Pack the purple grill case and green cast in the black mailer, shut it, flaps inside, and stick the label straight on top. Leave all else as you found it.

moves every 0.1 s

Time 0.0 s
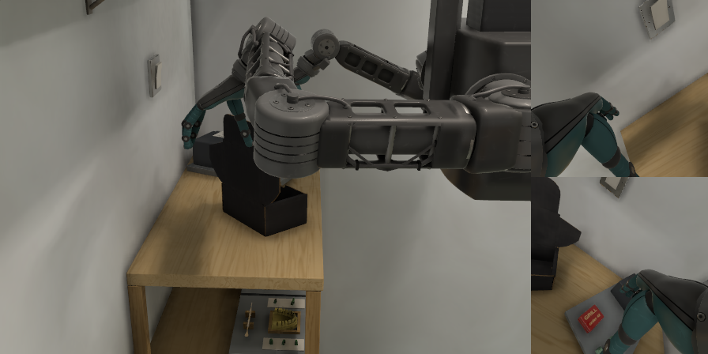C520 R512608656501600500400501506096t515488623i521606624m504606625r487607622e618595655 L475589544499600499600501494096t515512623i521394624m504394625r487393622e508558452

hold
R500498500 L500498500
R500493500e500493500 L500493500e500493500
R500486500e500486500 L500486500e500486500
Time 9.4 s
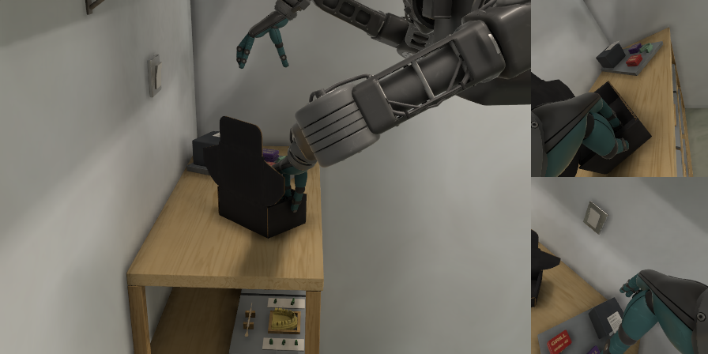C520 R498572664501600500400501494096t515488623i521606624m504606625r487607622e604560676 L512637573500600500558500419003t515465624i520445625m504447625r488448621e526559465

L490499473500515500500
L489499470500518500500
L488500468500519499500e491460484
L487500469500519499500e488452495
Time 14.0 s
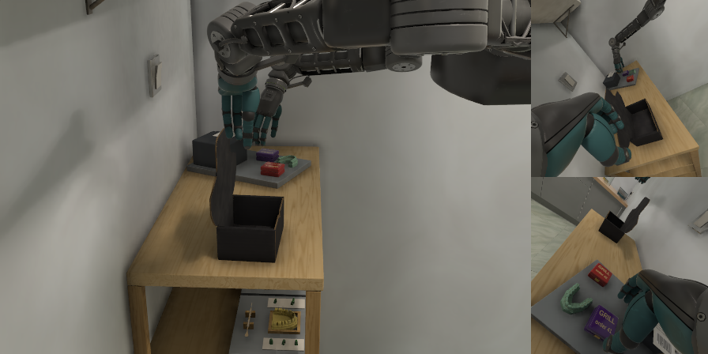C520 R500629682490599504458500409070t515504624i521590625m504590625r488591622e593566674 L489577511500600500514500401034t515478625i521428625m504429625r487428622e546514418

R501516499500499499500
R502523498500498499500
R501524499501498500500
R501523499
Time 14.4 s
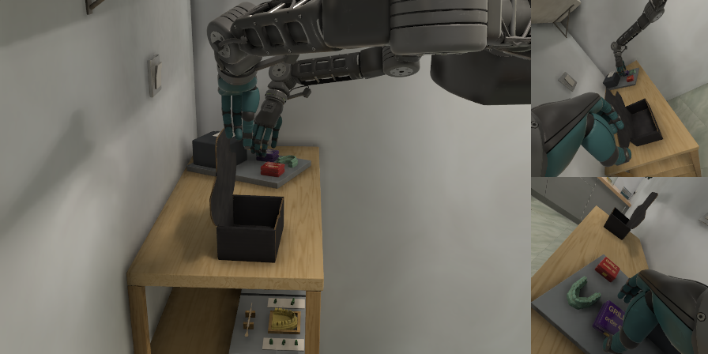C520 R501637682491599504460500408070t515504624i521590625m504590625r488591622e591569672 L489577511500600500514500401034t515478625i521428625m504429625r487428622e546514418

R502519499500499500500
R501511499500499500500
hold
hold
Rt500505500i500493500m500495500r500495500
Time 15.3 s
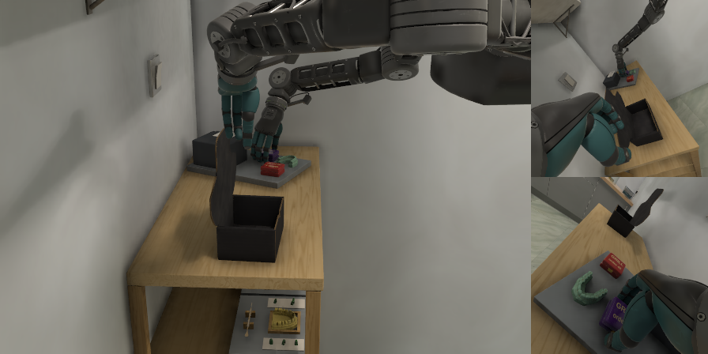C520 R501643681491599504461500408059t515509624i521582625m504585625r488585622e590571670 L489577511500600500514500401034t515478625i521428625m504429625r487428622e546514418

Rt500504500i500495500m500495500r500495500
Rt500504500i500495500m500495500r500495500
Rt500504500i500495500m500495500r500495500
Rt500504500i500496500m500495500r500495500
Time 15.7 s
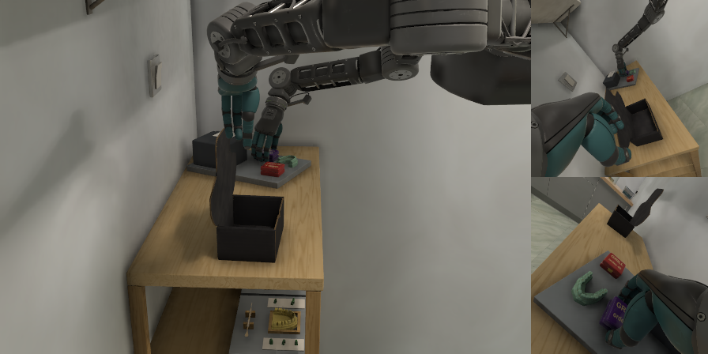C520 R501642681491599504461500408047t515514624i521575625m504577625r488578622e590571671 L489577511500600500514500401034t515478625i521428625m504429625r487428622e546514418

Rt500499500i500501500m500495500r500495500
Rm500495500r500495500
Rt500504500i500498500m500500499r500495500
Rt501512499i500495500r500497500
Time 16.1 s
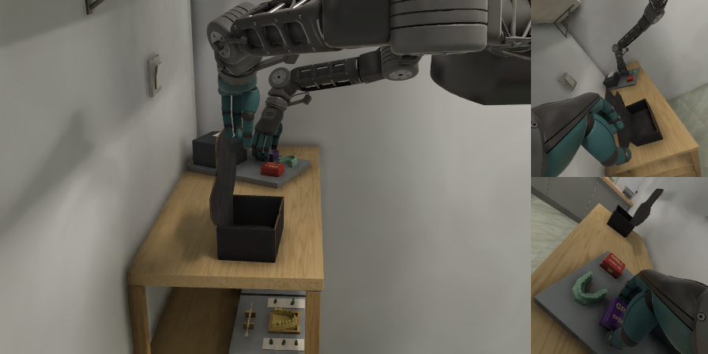C520 R501642681491599504461500408047t515512625i521575625m504573625r488572622e590571671 L489577511500600500514500401034t515478625i521428625m504429625r487428622e546514418

Rt501518497i500492499m500499499
Rt501516498m500497500r500497499
Rt500515498i500491499m500495500r500496499
Ri500490498m500495499
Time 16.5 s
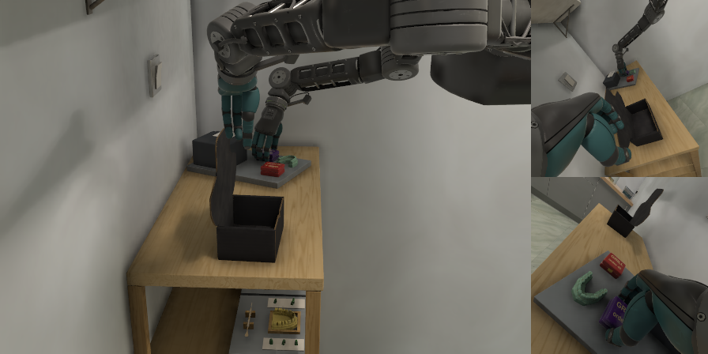C520 R501642681491599504461500408043t516516624i521574625m504574625r487573622e590571671 L489577511500600500514500401034t515478625i521428625m504429625r487428622e546514418

hold
hold
R501488500
R501474500
R501457501500499500500
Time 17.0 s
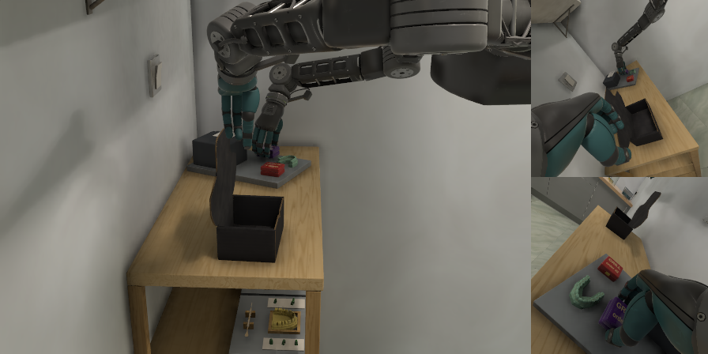C520 R502639681491599504461500408043t516515625i521573625m504573625r487572622e592569672 L489577511500600500514500401034t515478625i521428625m504429625r487428622e546514418

R500448498500497500500
R500448485500497500500
R501456470499497500500t499516498i499492499e512488506
R501473454499497500500
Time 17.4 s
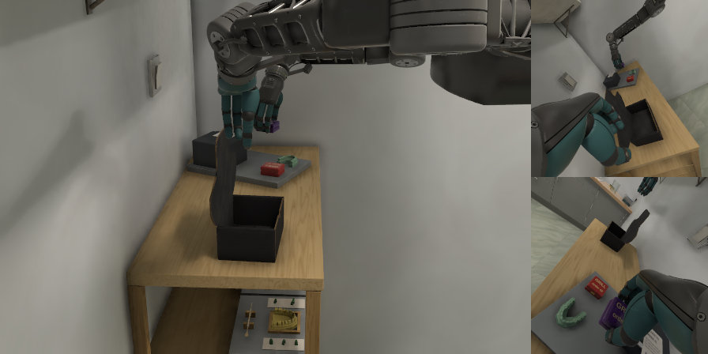C520 R502617675490599504465501406043t516515625i521573625m504573625r487572622e597563675 L489577511500600501514501401034t515478625i521428625m504429625r487428622e546514418

R501489443499497500500
R501499438499498500500
R502501438500498500500
R502500439500498500500e499502499
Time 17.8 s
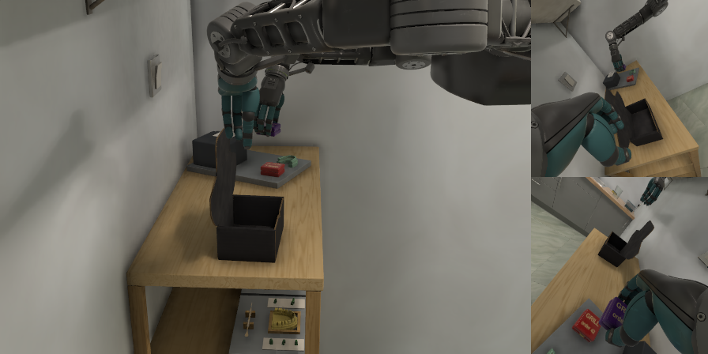C520 R502614650490599504468501405043t515515625i520574625m504573625r487572622e600565674 L489577511500600500514500401034t515478625i521428625m504429625r487428622e546514418

R501500438499497500500e495500501
R501500438t498516497
R501500438499498500500
R502500438499498501500
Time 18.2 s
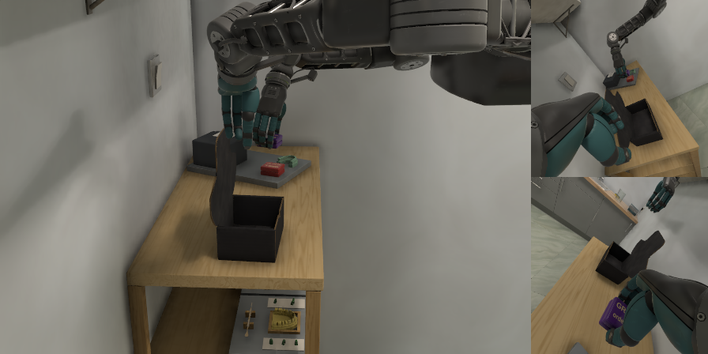C520 R503614624491600504471501404043t515515625i520574625m504573625r487572622e596565674 L489577511500600500514500401034t515478625i521428625m504429625r487428622e546514418

R501500439499497501500
R501501438
R501500438500498500500
R502500438500497500500
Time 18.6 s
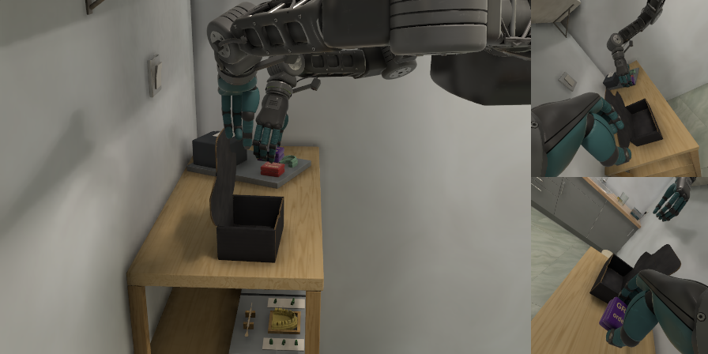C520 R504615598490599503474501403043t514515624i520573625m504573625r487572622e585571670 L489577511500600500514500401034t515478625i521428625m504429625r487428622e546514418

R501501438499497500500e474533469
R496503439499497500500e472535462
R490507441499497500500 L500500500
R477514452500496501500
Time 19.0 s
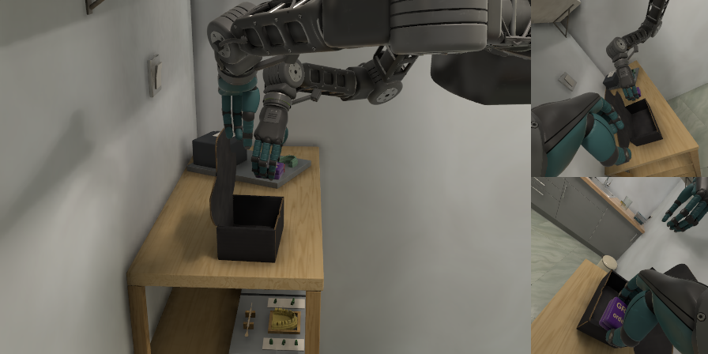C520 R502616573490600502478500402043t514515624i520573625m504573625r487572622e573585655 L489577511500600500514500401034t515478625i521428625m504429625r487428622e546514418

R466520465500495501500
R465520480500496500500
R473515489500497500500
R486508496
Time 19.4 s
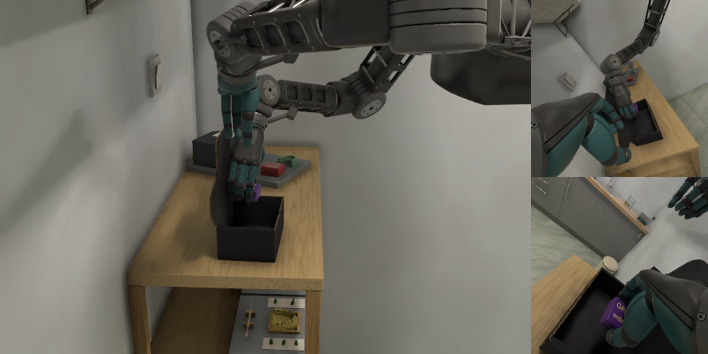C520 R489624562490600502484501401043t514515624i520573625m504573625r487572622e561589643 L489577511500600500514500401034t515478625i521428625m504429625r487428622e546514418

R495503499
L500500500
hold
R500501501
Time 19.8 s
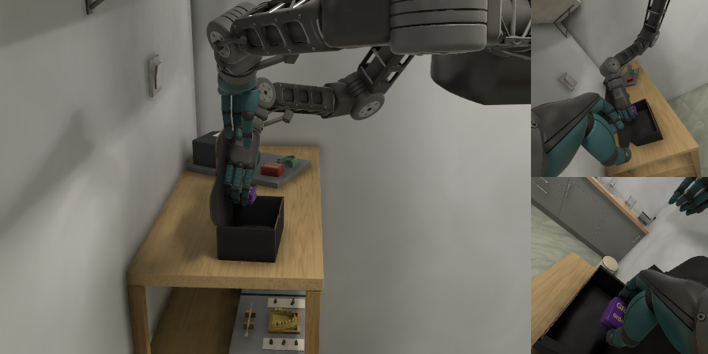C520 R488625561490599502485501401043t514515624i520573625m504573625r487572622e560589642 L489577511500600500514500401034t515478625i521428625m504429625r487428622e546514418

R500510501
R500521500
R501530499499501500500
R501533499
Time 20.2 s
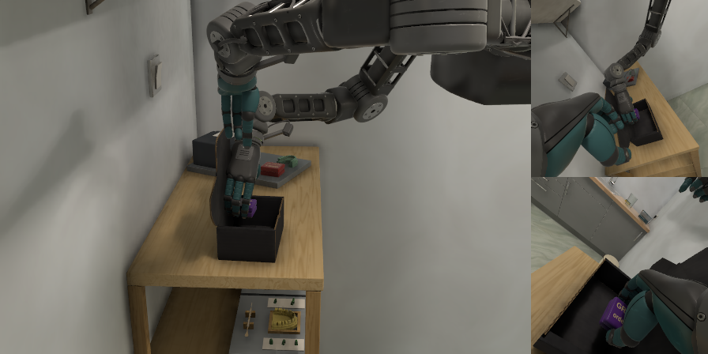C520 R488632561490599502484500401043t514515624i520573625m504573625r487572622e562591641 L489577511500600500514500401034t515478625i521428625m504429625r487428622e546514418

R501531500
R500526501
R499520501500500501500
R500516500t500512499i500494499m500497500r501497499
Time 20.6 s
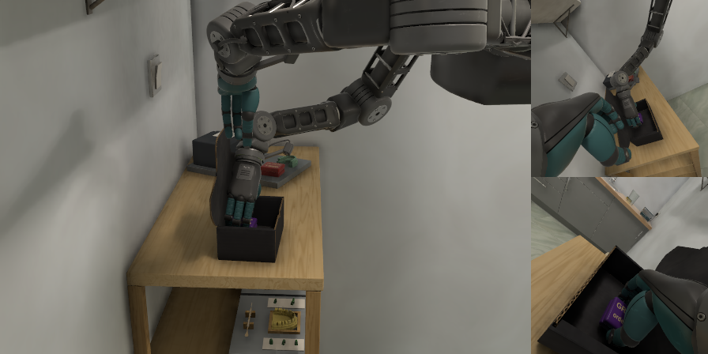C520 R488644562490599501483500401043t514515624i520573625m504573625r487572622e564593639 L489577511500600500514500401034t515478625i521428625m504429625r487428622e546514418

R501509499t500504500i500498500m500499500r500499500
Rt500499500i500501500m500501500r500501500
R500500500t500497500i500503500m500503500r500503500
Rt500496500i500505500m500505500r500505500
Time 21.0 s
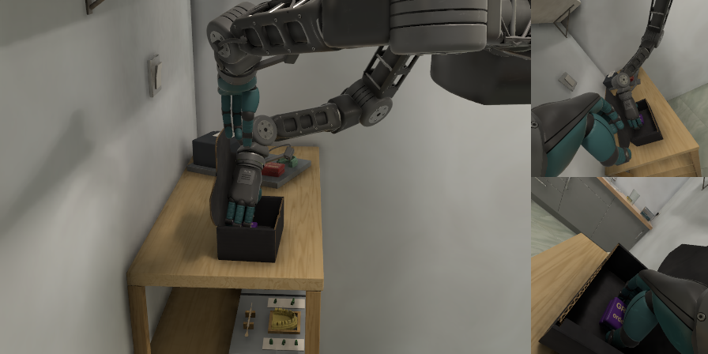C520 R488646561489599501484499401048t515512625i521576626m504575625r487575622e565593639 L489577511500600500514500401034t515478625i521428625m504429625r487428622e546514418

Rt500494500i500509500m500508500r500510500
Rt500498500i500507500
Ri500504500
Rt500502500
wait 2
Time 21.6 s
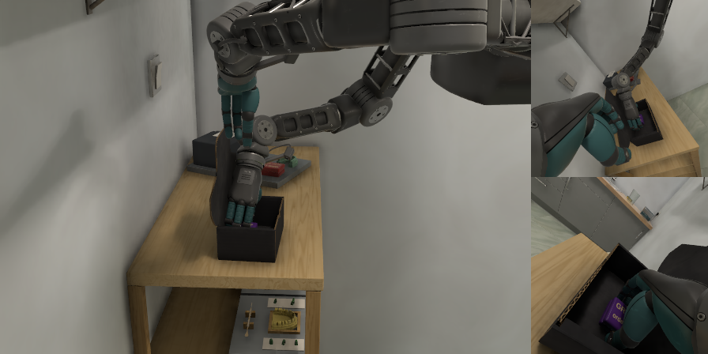C520 R488646561489599501484499401058t515510625i521583626m504583625r487584622e565593639 L489577511500600500514500401034t515478625i521428625m504429625r487428622e546514418

R499489500
R499476500
R499461501
R502452500500499499500t500494500i500506500m500507500r500506500e492494506
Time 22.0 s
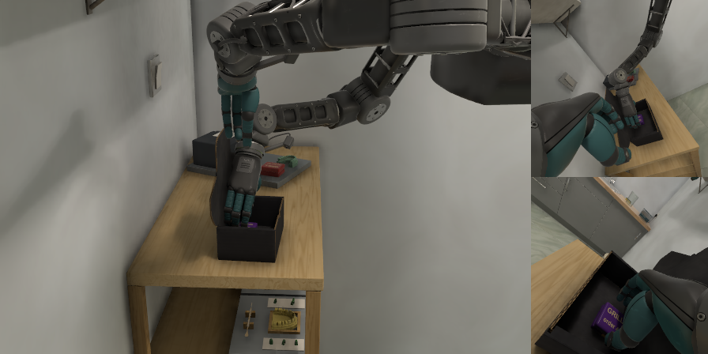C520 R488637561489599501484499401057t515511625i521583626m504583625r487584622e563591641 L489577511500600500514500401034t515478625i521428625m504429625r487428622e546514418

R510449500500495498500t500491500i500509500m500510500r500509500e492493507
R521454500500490497500
R536467502501484496500
R546480506501479495500
